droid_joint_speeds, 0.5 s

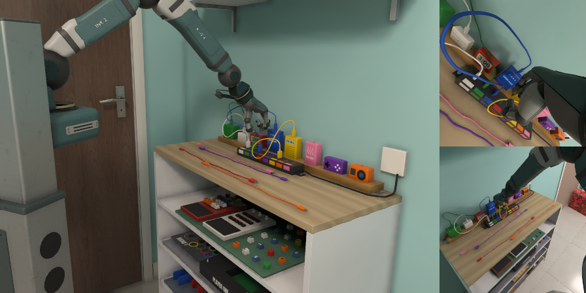R joints 40 46 92 3 -9, 570 -412 103, -2 -10 -99, 84 -54 4, 8, tips 17 31 107, 18 64 108, 6 43 74. Torso joints 712. Base. Camera -671 -816 376, 89 39 -24, 41 -91 1

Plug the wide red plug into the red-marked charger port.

[0.20, -0.30, 0.55, -0.26, -0.23, 0.90, 0.000, -0.002, 0.000, 0.000, 0.002, 0.000, 0.000, 0.000, 0.000, 0.000, 0.000, 0.000, 0.000]
